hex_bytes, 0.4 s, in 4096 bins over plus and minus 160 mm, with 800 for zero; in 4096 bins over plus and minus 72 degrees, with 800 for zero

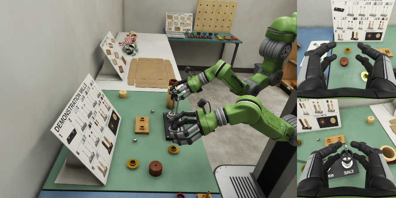R 152 505 882, -79 61 13, 16 0 99, 19, tips 18 -18 145, 18 17 145, -18 24 147, -18 -24 147. L 113 466 549, -90 44 6, 6 0 100, 51, tips 18 34 146, 18 -33 147, -18 -34 146, -18 34 146. Base. Camera 1480, 2 52 85, 100 -5 0

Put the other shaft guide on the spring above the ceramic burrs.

5AA80D9CB800800800D8F800800800800800800800800800800800800800800800800800800978800800800800800800800800800800800800800800800
